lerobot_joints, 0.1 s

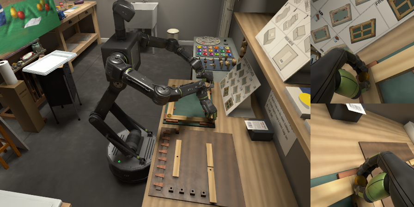R joints 71 23 -87 71 37 -83 99, 616 -179 49, 1 0 -100, 72 -70 0, 19, tips 15 31 124, 24 65 125, 7 66 125, -10 41 58, -21 41 52. L joints 69 34 -86 83 38 -64 69, 604 176 50, 0 1 -100, -99 -14 0, 19, tips 15 -33 123, 24 -65 126, 6 -68 125, -10 -41 57, -22 -41 52. Torso joints 443. Base. Camera 470 -1186 926, -16 77 -61, 98 18 -3
{"right_j1.pos": 70.8, "right_j2.pos": 22.6, "right_j3.pos": -87.4, "right_j4.pos": 70.8, "right_j5.pos": 37.2, "right_j6.pos": -83.3, "right_j7.pos": 99.3, "right_grip.pos": 20, "right_thumb_x.pos": 14.8, "right_thumb_y.pos": 31.1, "right_thumb_z.pos": 123.9, "right_index_x.pos": 23.7, "right_index_y.pos": 64.8, "right_index_z.pos": 124.9, "right_middle_x.pos": 6.7, "right_middle_y.pos": 65.5, "right_middle_z.pos": 125.1, "right_ring_x.pos": -9.7, "right_ring_y.pos": 40.8, "right_ring_z.pos": 57.5, "right_little_x.pos": -21.5, "right_little_y.pos": 40.9, "right_little_z.pos": 52.0, "left_j1.pos": 68.6, "left_j2.pos": 34.0, "left_j3.pos": -85.6, "left_j4.pos": 82.9, "left_j5.pos": 38.3, "left_j6.pos": -63.7, "left_j7.pos": 68.8, "left_grip.pos": 19, "left_thumb_x.pos": 15.2, "left_thumb_y.pos": -32.7, "left_thumb_z.pos": 123.4, "left_index_x.pos": 23.8, "left_index_y.pos": -64.8, "left_index_z.pos": 125.9, "left_middle_x.pos": 6.3, "left_middle_y.pos": -67.9, "left_middle_z.pos": 125.0, "left_ring_x.pos": -9.6, "left_ring_y.pos": -41.0, "left_ring_z.pos": 57.4, "left_little_x.pos": -21.6, "left_little_y.pos": -41.0, "left_little_z.pos": 52.4, "t1.pos": 443.1, "forward.pos": 0.0, "left.pos": 0.0, "turn_left.pos": 0.0}

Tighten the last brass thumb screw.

{"right_j1.pos": 70.2, "right_j2.pos": 12.0, "right_j3.pos": -82.7, "right_j4.pos": 53.8, "right_j5.pos": 38.0, "right_j6.pos": -95.2, "right_j7.pos": 113.1, "right_grip.pos": 4, "right_thumb_x.pos": 17.0, "right_thumb_y.pos": 50.2, "right_thumb_z.pos": 117.9, "right_index_x.pos": 22.6, "right_index_y.pos": 56.3, "right_index_z.pos": 122.9, "right_middle_x.pos": 5.4, "right_middle_y.pos": 54.7, "right_middle_z.pos": 121.1, "right_ring_x.pos": -9.7, "right_ring_y.pos": 41.0, "right_ring_z.pos": 57.3, "right_little_x.pos": -21.4, "right_little_y.pos": 41.5, "right_little_z.pos": 51.4, "left_j1.pos": 68.6, "left_j2.pos": 35.9, "left_j3.pos": -85.6, "left_j4.pos": 83.6, "left_j5.pos": 40.8, "left_j6.pos": -58.8, "left_j7.pos": 62.0, "left_grip.pos": 3, "left_thumb_x.pos": 17.2, "left_thumb_y.pos": -47.7, "left_thumb_z.pos": 118.4, "left_index_x.pos": 21.7, "left_index_y.pos": -52.8, "left_index_z.pos": 121.9, "left_middle_x.pos": 6.3, "left_middle_y.pos": -58.9, "left_middle_z.pos": 122.0, "left_ring_x.pos": -10.6, "left_ring_y.pos": -42.0, "left_ring_z.pos": 56.4, "left_little_x.pos": -21.5, "left_little_y.pos": -41.7, "left_little_z.pos": 51.1, "t1.pos": 443.0, "forward.pos": -0.1, "left.pos": -0.1, "turn_left.pos": 0.0}
